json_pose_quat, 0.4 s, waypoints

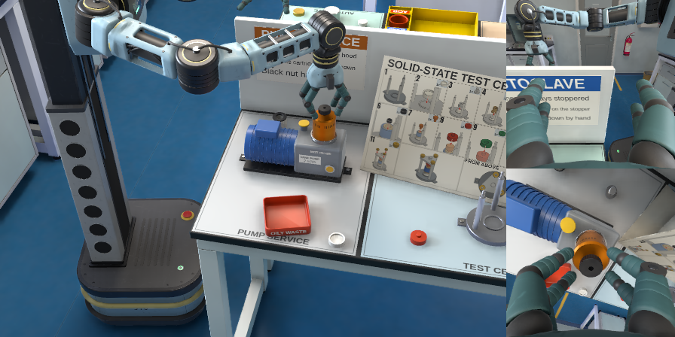R 593 -250 999, 0 -1 -100, 98 21 0, 41, tips 19 -29 131, 19 28 131, -19 28 131, -19 -28 131. L 441 110 1093, -22 -97 -11, -98 22 -1, 112, tips 19 66 131, 19 -66 131, -19 -66 131, -19 66 131. Base. Camera 503 -1634 2050, -5 74 -67, 100 3 -5
{"right": {"position": [0.593, -0.250, 0.999], "rotation": [0.002, 0.627, 0.779, -0.002], "gripper": 0.041, "thumb": [0.019, -0.029, 0.131], "index": [0.019, 0.028, 0.131], "middle": [-0.019, 0.028, 0.131], "ring": [-0.019, -0.028, 0.131]}, "left": {"position": [0.441, 0.110, 1.093], "rotation": [0.521, 0.463, -0.582, 0.419], "gripper": 0.112, "thumb": [0.019, 0.066, 0.131], "index": [0.019, -0.066, 0.131], "middle": [-0.019, -0.066, 0.131], "ring": [-0.019, 0.066, 0.131]}, "base": [0.000, 0.000, 0.000]}

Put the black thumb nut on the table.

{"right": {"position": [0.593, -0.251, 0.999], "rotation": [0.001, 0.828, 0.561, -0.003], "thumb": [0.018, -0.028, 0.131], "ring": [-0.019, -0.029, 0.131]}, "left": {"position": [0.440, 0.111, 1.094], "rotation": [0.520, 0.463, -0.582, 0.420]}}
